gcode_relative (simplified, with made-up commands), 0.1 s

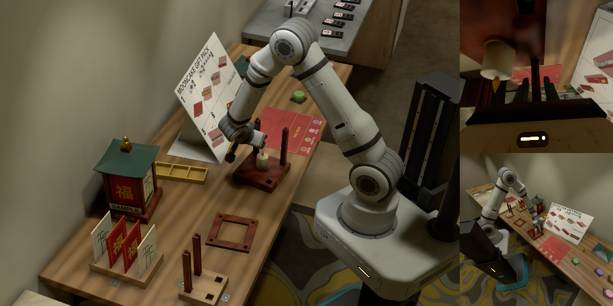R 92 -470 80, -64 -30 -71, 44 -90 -1, 30. Base. Camera 1015 732 1242, -44 -65 -62, -83 56 1

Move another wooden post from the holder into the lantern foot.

G91 G1 X8.6 Y3.9 Z9.0 A-0.4 B0.3 C0.0 S34.3
